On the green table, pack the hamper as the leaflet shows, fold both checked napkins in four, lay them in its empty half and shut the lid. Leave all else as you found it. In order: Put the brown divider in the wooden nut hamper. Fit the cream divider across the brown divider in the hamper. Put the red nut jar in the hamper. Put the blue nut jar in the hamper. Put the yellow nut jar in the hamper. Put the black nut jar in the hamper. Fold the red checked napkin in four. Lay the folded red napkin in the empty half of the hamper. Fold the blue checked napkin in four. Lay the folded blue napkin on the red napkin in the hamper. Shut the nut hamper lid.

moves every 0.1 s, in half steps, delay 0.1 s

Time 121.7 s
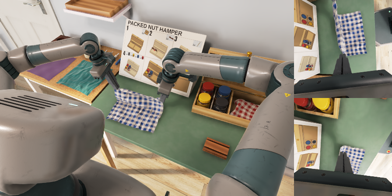C547 R506671400486597520463514408001e585591340 L450671422524597505463514408002e353608392

R486506475508498498500 L485506473
R496504487 L493502485504500499500
hold
hold
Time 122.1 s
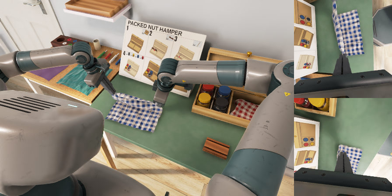C547 R503672395488596526464520409001e585590340 L446672417527596511464520409002e346608388

hold
hold
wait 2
R496508489508500498500 L496508489506500498500
R493520477513500496500 L493520479513500496500
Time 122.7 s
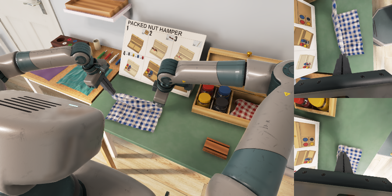C547 R503673395488596526464520409001e585591340 L446672417527596511464520409002e346608388

R487538460522500491500 L485538461523500493500
R481548447530500488500 L481548449530500488500
R479554442534500487500 L479554442534500487500
R477554442534500489500 L481554441531500486500
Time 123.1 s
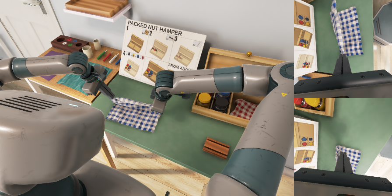C547 R501678390492594535465530411001e584593341 L444677413530593520465530411002e340611384

R479550448529500491500 L484548444525502488500
R481544456523500493500 L486542452520502491500
R485540461517500494500e472548524 L488540458517502493500
R486538463513500496500 L488538462515500495500
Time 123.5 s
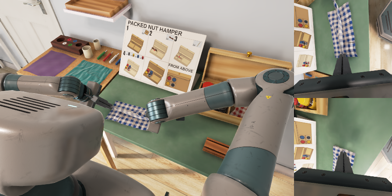C547 R498686382498587550468546417001e580602345 L441686404536587534468546417002e333618377

R487534466511500496500 L489536466513500496500
R490530470511500496500 L491532471511500496500
R493520479 L494522481
L497512490
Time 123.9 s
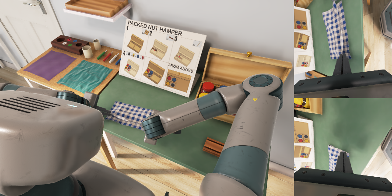C547 R495692377500583555469553421001e575609348 L439692399538583540469553421002e330623374

hold
hold
hold
hold
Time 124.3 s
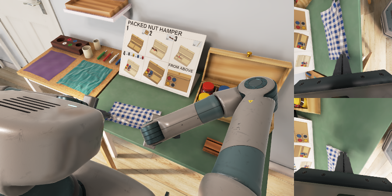C547 R495693376500582557469554422001e574612349 L439694398539582542469554422002e329624373

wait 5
R501498497500500500513 L501498497500500500512
hold
hold
hold
